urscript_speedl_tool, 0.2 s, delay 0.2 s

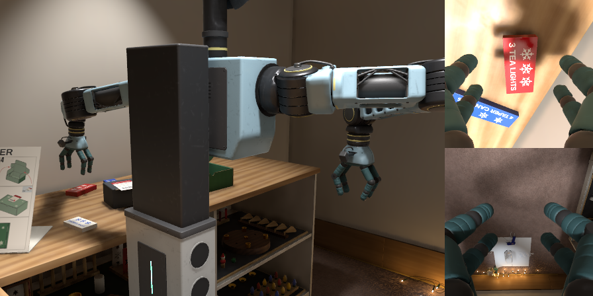R 368 318 1050, 0 100 1, -73 0 68, 50, tips 18 -33 131, 19 33 131, -19 33 131, -19 -33 131. L -577 359 1506, -10 99 4, -93 -10 36, 82, tips 18 49 132, 19 -49 131, -19 -50 131, -19 48 131. Base. Camera 1230, 0 18 98, 100 0 0

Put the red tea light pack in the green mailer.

speedl(in_tool([0.000, 0.000, 0.000, 0.00, 0.00, 0.00]), a=5) # right
rq_move(143) # right
set_thumb([0.000, 0.000, 0.000]) # right
set_index([0.000, 0.000, 0.000]) # right
set_middle([0.000, 0.000, 0.000]) # right
set_ring([0.000, 0.000, 0.000]) # right
speedl(in_tool([0.000, 0.000, 0.000, 0.00, 0.00, 0.00]), a=5) # left
rq_move(68) # left
set_thumb([0.000, 0.000, 0.000]) # left
set_index([0.000, 0.000, 0.000]) # left
set_middle([0.000, 0.000, 0.000]) # left
set_ring([0.000, 0.000, 0.000]) # left
set_base([0.000, 0.000, 0.00])
